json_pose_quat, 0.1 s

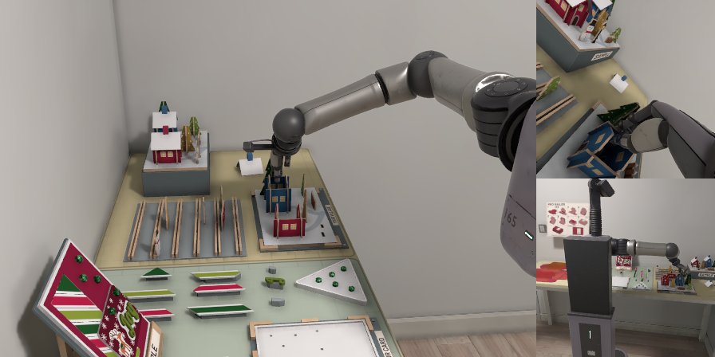R 364 -579 81, 3 -7 -100, -8 -99 6, 0, tips 12 34 105, 20 43 106, 5 45 106, -9 37 47. Base. Camera 511 542 614, -10 -90 -43, -99 11 1
{"arm": {"position": [0.364, -0.579, 0.081], "rotation": [0.033, 0.999, -0.039, 0.014], "gripper": 0.000, "thumb": [0.012, 0.034, 0.105], "index": [0.020, 0.043, 0.106], "middle": [0.005, 0.045, 0.106], "ring": [-0.009, 0.037, 0.047]}, "base": [0.000, 0.000, 0.000]}

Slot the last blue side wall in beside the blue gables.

{"arm": {"position": [0.364, -0.579, 0.067], "thumb": [0.014, 0.048, 0.099], "index": [0.018, 0.036, 0.103], "middle": [0.005, 0.038, 0.103]}}
